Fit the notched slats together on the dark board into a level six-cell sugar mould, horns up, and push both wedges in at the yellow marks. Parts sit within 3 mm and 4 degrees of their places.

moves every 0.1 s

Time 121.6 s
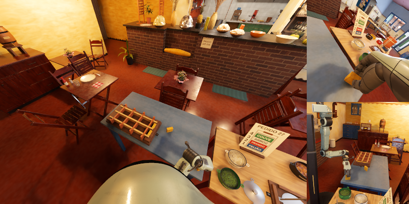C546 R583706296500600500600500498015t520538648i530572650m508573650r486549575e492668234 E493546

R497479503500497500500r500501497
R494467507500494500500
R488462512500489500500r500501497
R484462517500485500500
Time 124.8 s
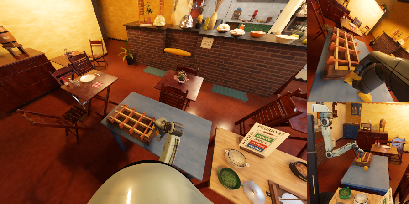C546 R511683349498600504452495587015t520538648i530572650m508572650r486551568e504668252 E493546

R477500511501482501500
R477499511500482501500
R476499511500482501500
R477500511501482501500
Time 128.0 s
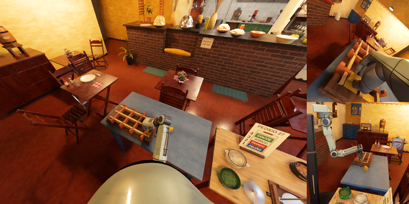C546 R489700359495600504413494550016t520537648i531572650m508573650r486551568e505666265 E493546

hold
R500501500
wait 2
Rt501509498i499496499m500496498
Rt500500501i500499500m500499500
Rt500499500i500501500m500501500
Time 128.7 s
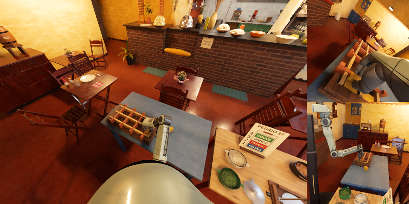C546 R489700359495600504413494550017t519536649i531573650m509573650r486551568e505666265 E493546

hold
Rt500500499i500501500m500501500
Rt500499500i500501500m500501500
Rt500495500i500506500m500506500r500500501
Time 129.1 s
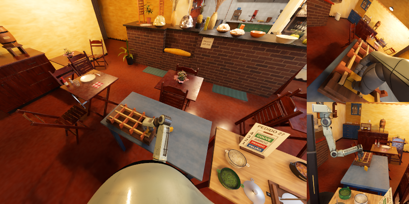C546 R489700359495600504413494550021t519535648i531574650m509575650r486551568e505666265 E493546

Rt500494500i500507500m500507500r500498505
Rt500497500m500505500r500499506
Ri499502500r500499506
R500498500t500502500r500499506
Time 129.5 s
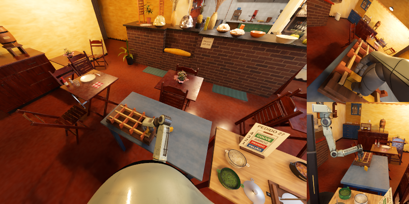C546 R489700359495600504413494550031t519531649i531581650m509581650r486550574e505666265 E493546

R500495500r500499505
R501488500r500499504
R502479500500501500500
R508477502500504500500
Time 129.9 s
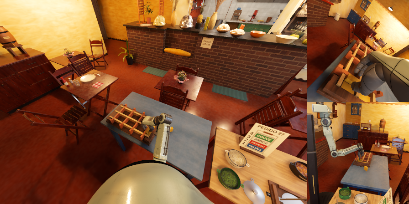C546 R490693359495600504414494551029t519532648i530580650m509581650r486549579e505666266 E493546

R517483503499508500500
R525490504499512499500
R531496505499515499500
R536500506499517499500
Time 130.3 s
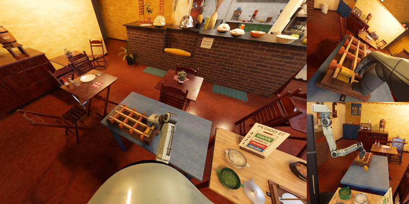C546 R502690361497600503426495567029t519532648i530580650m509581650r486549579e507666266 E493546

R537500506499517499500
R536500506499517499500
R536500507499517499500
R536501506499517499500
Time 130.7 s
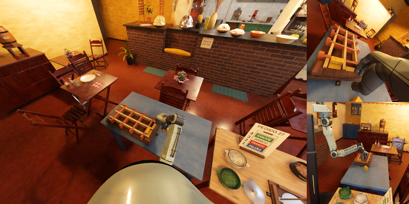C546 R516690364498600502443497582029t519532648i530580650m509581650r486549579e510666266 E493546

R537501506499517498500
R536505506499517498500
R534511506499517499500
R529515505499514499500
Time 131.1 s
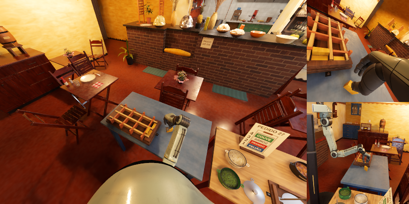C546 R534693366499600500470499595029t519532648i530580650m509581650r486549579e512665267 E493546

R521516504499510499500
R512512502500506499500
R505507501
R501503500
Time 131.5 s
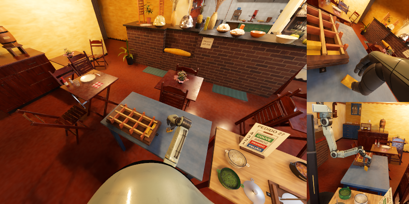C546 R539697367500600500477500597029t519532648i530580650m509581650r486549579e513665266 E493546

R500501500500500500500
hold
hold
R499503500t500498500i500501500m500501499
R498506500i500502500
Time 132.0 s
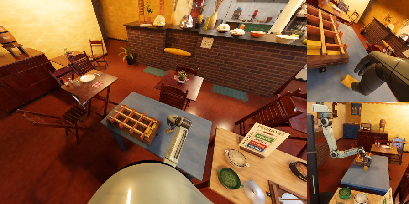C546 R539698367500600500477500597030t519532648i530581650m509581650r486549579e513665266 E493546

R498510500
R499513500
R499514500
R499513499
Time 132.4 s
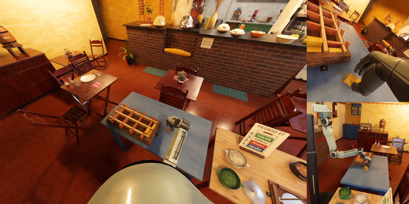C546 R539704367500600500477500597033t519530649i530582650m509582649r486549579e512666265 E493546

R500509499
R500506500
hold
hold
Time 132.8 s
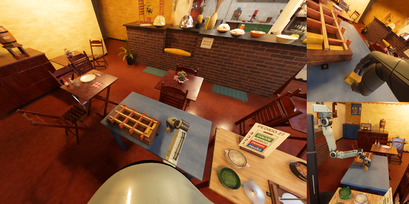C546 R538707367500600500477500597033t519530649i530582650m509582650r486549579e512666264 E493546

R500500500
hold
Rt500502500i500497500m499499500
Rt500505500i500494500m499496500
hold
Rt500504500i500494499m500496500
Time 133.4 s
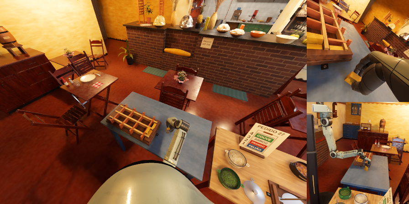C546 R538707367500600500477500597025t519534649i530578650m508579650r486549579e511666264 E493546

Rt500504500i500494499m500496500
Ri500495500m500496500
Rt500501500i500501500m500496500
Rt500499500m500495500
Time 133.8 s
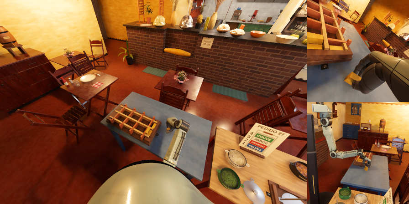C546 R538707367500600500477500597019t519536649i531573650m508575650r486549579e511666264 E493546

Rt501506499i500497499m500499499
Rt502516496i499492498m500495497r500500497
Rt502524492i498488497m500492496
Rt502524492i498488497m500490496r500500496
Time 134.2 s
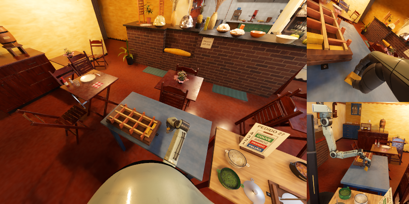C546 R538707367500600500477500597016t519538648i531573650m508574649r486549577e511666264 E493546

R500499500i498487496m499489496r500500497
R500496500r500500497
R499490500500499499500r500500497
R494477501500496499500r500501497
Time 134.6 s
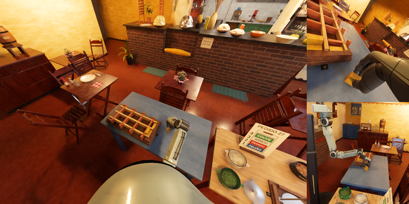C546 R538705367500600500477500597015t519538648i530573650m508574650r486549574e512666264 E493546

R488466502500493500500
R481460504501489501500r500501497
R475461506501484501500
R471470507501482501500r500501497
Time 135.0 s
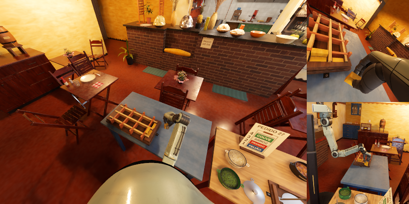C546 R532690369500600502464499593015t519538648i530573650m508574650r486550570e513664270 E493546

R470481507501481501500
R470491506501481502500
R470497507501481502500r500501499
R470500507501481502500
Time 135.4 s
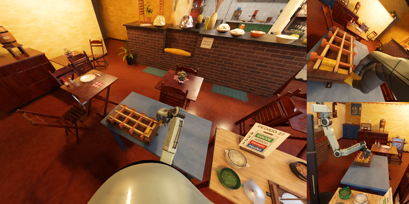C546 R517683372498600503436496576015t519538648i530573650m508574650r486551568e513662277 E493546

R470500507501481502500
R470502506500481501500
R473504506500483501500
R479508505501487502500
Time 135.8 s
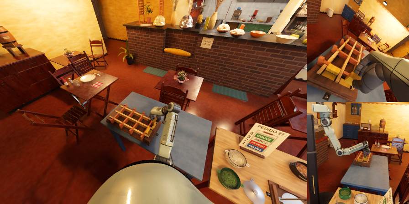C546 R504684375496600503417495555015t519538648i530573650m508574650r486552567e512659284 E493546

R486510504501491502500
R493508501500495501500
R498504500
hold
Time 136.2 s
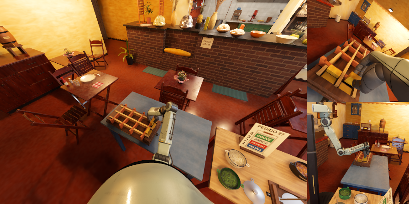C546 R500688376494600503412493547015t519538648i530573650m508574650r486552567e511659285 E493546

hold
hold
R499502500500502502500t502521493m500491496
R499505499500503505500t502519494i499488496
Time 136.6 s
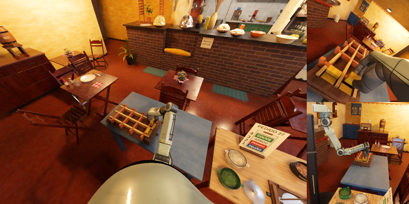C546 R499688376492600503413491549015t519538648i530573650m508574650r486552567e512659285 E493546

R499509499i499489496
R500512500t502518494m500492496
R499514501
R499514501t502518495i498490497m499492497
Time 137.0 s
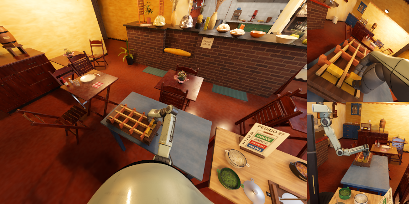C546 R499694376490599503414490550016t519538648i531572650m509574649r486552567e511660283 E493546

R499512500t502519494m499492497
R500508500t502520494
Ri498489496
hold
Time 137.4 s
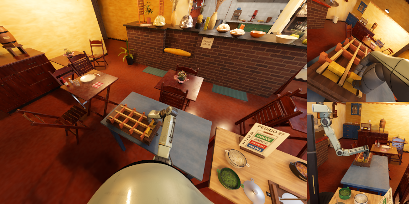C546 R499697376490599503414490550016t519538648i531573650m508574649r486552567e511660282 E493546

R500500500t503518494
hold
hold
R499503500499501499500
R498506501498501498500t503520494
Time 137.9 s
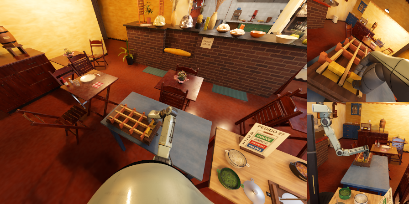C546 R499697376490599503414490550016t519538648i531572650m508574649r486552567e511660282 E493546

R498506501498501499500m499491496
R499504501
R500503500
hold
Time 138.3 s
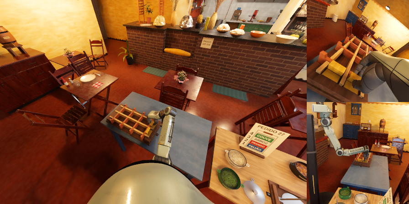C546 R498700376491600501414492551016t519538648i531572650m508573649r486552567e511660283 E493546

hold
Rt502516495i499491497m500493497
Rt501505499i500497499m500498499
Rt500499500i500501500m500501500
hold
Rt500499500i500501500m500501500
Ri500501500m500501500
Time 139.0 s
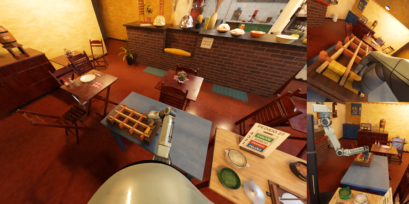C546 R498700376491600501414492551020t519536649i531574650m508575649r486552567e511660283 E493546

Rt500497500i500503500m500503500
Rt500493500i500508500m500507500r500499503
Rt500490500i500511500m500510500r500499506
Rt501489500i500512500m500511500r500499506
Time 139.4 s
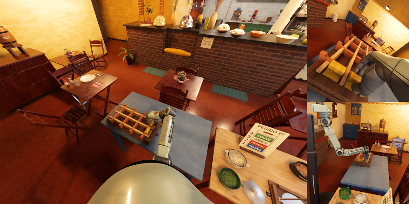C546 R498700376491600501414492551036t519528649i531583650m508584649r486550572e511660283 E493546

Rt501489500i500511500m500512500r500499507
Ri500508500r500499506
Rt500496500r500498505
Rr500499503
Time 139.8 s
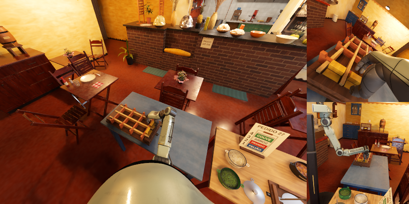C546 R498700376491600501414492551055t519519649i531593650m508594649r487548579e511660283 E493546

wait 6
R500499500
R500497500
R500492500
R500482499
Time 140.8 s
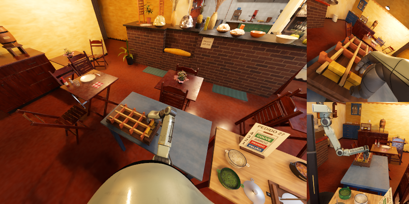C546 R498698376491600501414492551055t519519649i531593650m508594649r486549579e511660283 E493546

R500473498502500500500
R500468492505500500500
R500466484508500500500
R500466479510500500500
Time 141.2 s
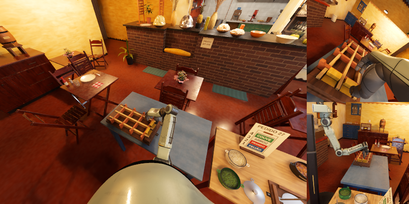C546 R498685373492599509415488551055t519519649i531593650m508594649r486549579e510661279 E493546

R501467478511500501500
R501469483508499501500
R500472490504499500500
R500480497502500500500
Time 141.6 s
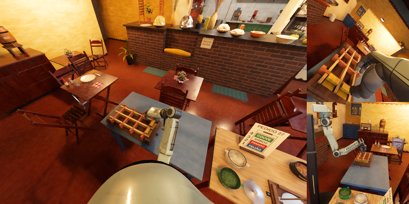C546 R499672367491597521414482548055t519519649i531593650m508594649r486549579e510664274 E493546

R500489500
hold
hold
R500500500
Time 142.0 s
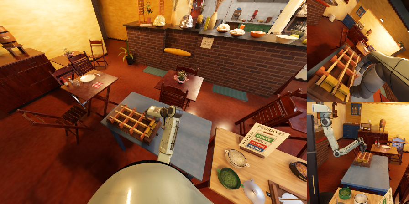C546 R499668366491597522415481548055t519519649i531593650m508594649r486549579e510663274 E493546

hold
hold
hold
hold
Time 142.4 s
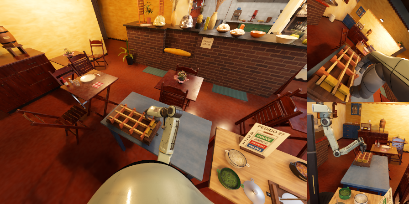C546 R499668366491597522414481548055t519519649i531593650m508594649r486549579e510663274 E493546

hold
hold
hold
hold
